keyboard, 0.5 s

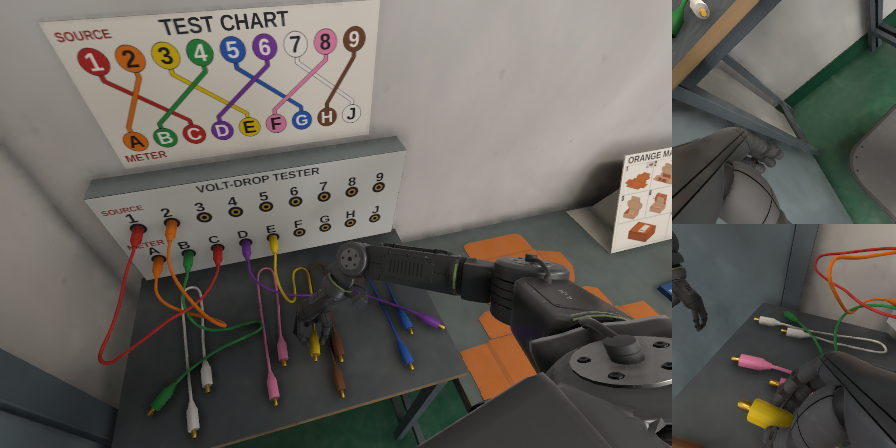R -45 663 280, 4 88 -47, -100 0 -8, 15, tips 12 26 104, 20 53 105, 5 54 105, -8 35 47, -18 34 43. L -232 781 -111, 9 94 -33, 37 -34 -86, 81, tips 13 10 103, 18 -89 104, 3 -90 105, -11 -90 102, -24 -88 86. Base. Head -26 47. Camera 1574, 0 73 68, 100 0 0

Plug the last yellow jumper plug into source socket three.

R> a14 r48 w19 k14 e21 l2 x15 thumb 1 8 -4 index 0 -5 -1 middle 0 -4 -2 little 0 1 0
